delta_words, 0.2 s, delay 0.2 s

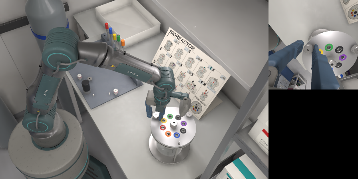R 109 1017 622, 0 100 0, 97 0 -23, 31. Base. Camera 1223, 0 80 60, 100 0 0

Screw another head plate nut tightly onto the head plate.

R left 3 away 14 ccw 54 B500500500
